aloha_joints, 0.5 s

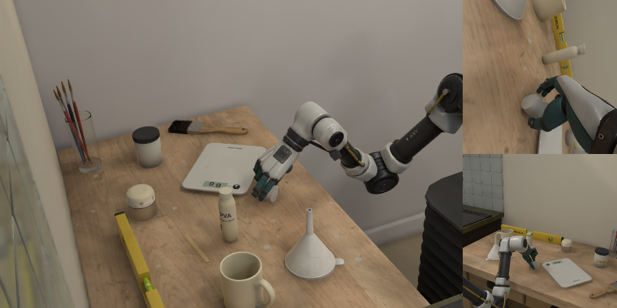R joints 29 25 124 22 -99 -26, 518 -337 36, 23 -40 -89, 87 50 0, 59, tips 15 10 125, 24 84 126, 6 84 126, -10 40 66, -21 39 59. Torso joints 251. Camera 1012 818 920, -28 -81 -52, -92 37 -8
[0.499, 0.434, 2.169, 0.378, -1.726, -0.456, 0.61, 0.015, 0.010, 0.125, 0.024, 0.084, 0.126, 0.006, 0.084, 0.126, -0.010, 0.040, 0.066, -0.021, 0.039, 0.059, 0.251]

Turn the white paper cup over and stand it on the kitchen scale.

[0.574, 0.691, 2.020, 0.910, -1.686, -0.176, 0.62, 0.015, 0.010, 0.125, 0.024, 0.084, 0.126, 0.006, 0.084, 0.126, -0.010, 0.040, 0.066, -0.021, 0.039, 0.059, 0.251]
